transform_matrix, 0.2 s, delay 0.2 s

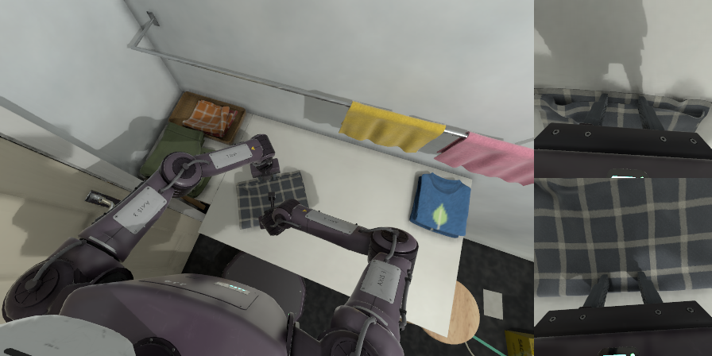R 356 -39 17, 22 9 -97, 39 -92 0, 47. L 517 28 14, -8 -3 -100, 38 -92 0, 48. Base. Camera 213 -127 988, 29 15 -94, 22 -97 -9
right matrix: 0.896 0.386 0.219 0.356 0.377 -0.922 0.087 -0.039 0.235 0.005 -0.972 0.017; gripper: 0.047
left matrix: 0.920 0.384 -0.076 0.517 0.383 -0.923 -0.033 0.028 -0.083 0.001 -0.997 0.014; gripper: 0.048
base: 0.000 0.000 0.000

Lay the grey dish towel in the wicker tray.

right matrix: 0.896 0.387 0.219 0.355 0.377 -0.922 0.087 -0.039 0.235 0.005 -0.972 0.013; gripper: 0.042
left matrix: 0.917 0.392 -0.077 0.516 0.391 -0.920 -0.032 0.028 -0.084 0.000 -0.997 0.010; gripper: 0.038
